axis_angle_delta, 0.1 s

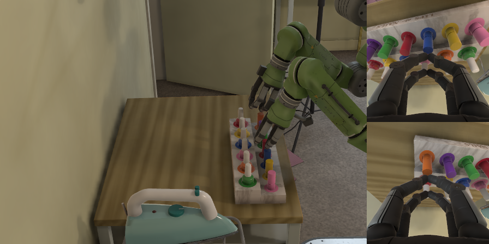R 388 -120 115, 42 7 -90, -15 99 0, 0, tips 18 -5 146, 18 6 146, -18 5 146, -18 -5 146. L 389 88 115, 42 -9 -90, 21 98 0, 0, tips 18 6 146, 18 -7 146, -18 -8 146, -18 5 146. Base. Camera 530 1343 946, 6 -85 -52, -100 -4 -5

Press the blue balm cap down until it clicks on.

right position: 0.0 0.7 0.0; rotation: -0.28 -0.30 0.91 0.6; gripper: 0.0; thumb: 0.0 1.2 -0.6; index: 0.0 -1.8 -0.9; middle: 0.0 -1.9 -1.0; ring: 0.0 1.9 -1.0
left position: 0.0 0.0 -1.1; rotation: 0.49 0.57 0.66 0.4; thumb: 0.0 -0.3 -0.1; index: 0.0 0.5 -0.2; middle: 0.0 0.4 -0.1; ring: 0.0 -0.4 -0.1
base: 0.0 0.0 0.0
